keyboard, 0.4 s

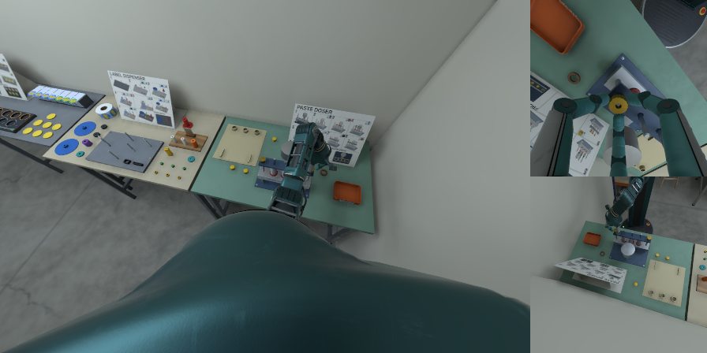R 217 699 439, -1 100 0, -100 -1 0, 32, tips 0 -25 152, 21 12 152, -21 12 152. Base. Camera 902, 0 87 49, 100 0 0

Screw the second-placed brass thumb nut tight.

> q44 z2 thumb 0 -1 1 index 1 1 0 middle -1 1 1
